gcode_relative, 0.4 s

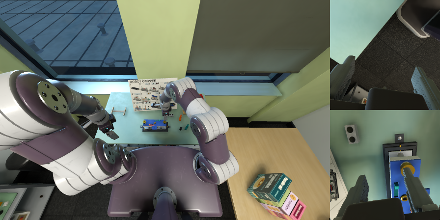R 449 2 139, -1 1 -100, -99 -11 1, 58. L 243 287 348, 0 0 -100, -87 -49 0, 94. Base. Head 0 58. Camera 11 2 915, 53 0 -85, 0 -100 0

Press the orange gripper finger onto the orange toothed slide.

T1 G91 G1 X23.7 Y-98.9 Z-12.1 A0.0 B-0.1 C-12.2 S58.2
T2 G91 G1 X0.1 Y-0.4 Z0.1
